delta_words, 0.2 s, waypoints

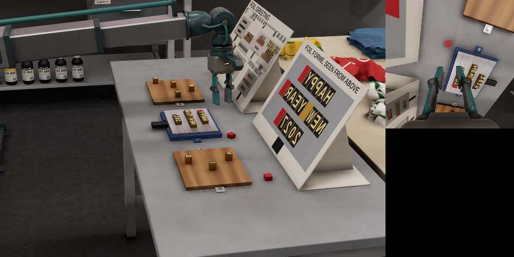R 97 703 1747, 4 100 -9, -87 -1 -48, 28. Base. Camera 808, 1 42 91, 100 -2 0

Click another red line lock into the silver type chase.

R right 27 down 7 near 39 tipaway 20 ccw 7 tipleft 12 open 3 B500500500
